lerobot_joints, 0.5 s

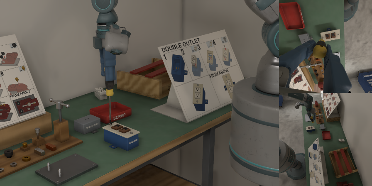R joints -44 31 100 2 50 -26, 417 390 1090, -5 0 -100, -93 36 4, 31. Torso joints 305. Base. Camera -756 1248 1555, 72 -60 -34, -65 -76 -1
{"j1.pos": -44.4, "j2.pos": 31.5, "j3.pos": 99.7, "j4.pos": 2.4, "j5.pos": 50.5, "j6.pos": -26.3, "grip.pos": 34, "t1.pos": 304.5, "forward.pos": 0.0, "left.pos": 0.0, "turn_left.pos": 0.0}

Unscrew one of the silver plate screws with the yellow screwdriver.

{"j1.pos": -44.5, "j2.pos": 31.5, "j3.pos": 100.0, "j4.pos": -0.8, "j5.pos": 50.7, "j6.pos": -89.6, "grip.pos": 0, "t1.pos": 304.4, "forward.pos": 0.1, "left.pos": -0.2, "turn_left.pos": 0.0}
